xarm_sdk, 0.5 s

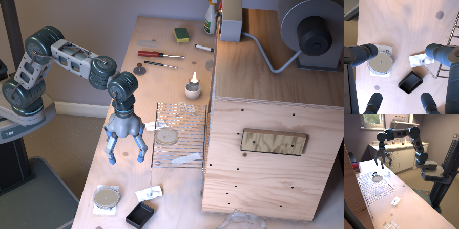R 608 216 190, 0 0 -100, 98 22 0, 106, tips 0 -63 158, 63 0 158, 0 63 158, -63 0 158. Camera 1534 -392 1302, -57 49 -66, 63 77 3
arm.set_servo_cartesian([608.1, 215.9, 190.0, 179.8, 0.2, 102.7])
arm.set_gripper_position(562)
arm.move_thumb(0.0, -62.5, 157.6)
arm.move_index(63.0, 0.0, 157.7)
arm.move_middle(0.0, 62.5, 157.5)
arm.move_ring(-62.7, 0.0, 157.7)

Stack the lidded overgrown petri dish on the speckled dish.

arm.set_servo_cartesian([603.2, 344.8, 194.5, 179.9, 0.1, 102.8])
arm.set_gripper_position(563)
arm.move_thumb(0.0, -63.1, 157.4)
arm.move_index(62.6, 0.0, 157.8)
arm.move_middle(0.0, 62.8, 157.5)
arm.move_ring(-63.3, 0.0, 157.7)
